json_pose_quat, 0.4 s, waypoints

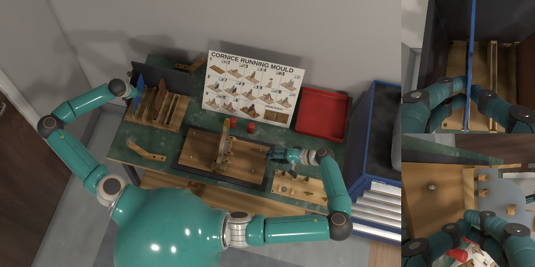R 429 -285 144, -1 85 -53, -1 53 85, 0, tips 0 -5 144, 12 3 146, -12 3 146. L 577 364 132, 44 1 -90, 1 -100 0, 0, tips 0 8 146, 12 -7 147, -12 -7 146. Base. Camera -263 -248 1718, 41 15 -90, 28 -96 -3
{"right": {"position": [0.429, -0.285, 0.144], "rotation": [0.002, 0.008, -0.875, -0.485], "gripper": 0.000, "thumb": [0.000, -0.005, 0.144], "index": [0.012, 0.003, 0.146], "middle": [-0.012, 0.003, 0.146]}, "left": {"position": [0.577, 0.364, 0.132], "rotation": [0.002, -0.975, -0.007, -0.224], "gripper": 0.000, "thumb": [0.000, 0.008, 0.146], "index": [0.012, -0.007, 0.147], "middle": [-0.012, -0.007, 0.146]}, "base": [0.000, 0.000, 0.000]}

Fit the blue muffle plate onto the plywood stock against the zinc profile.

{"right": {"index": [0.012, 0.001, 0.145], "middle": [-0.012, 0.001, 0.146]}, "left": {"position": [0.578, 0.364, 0.135], "thumb": [0.000, -0.015, 0.132], "index": [0.012, 0.012, 0.137], "middle": [-0.012, 0.010, 0.137]}}
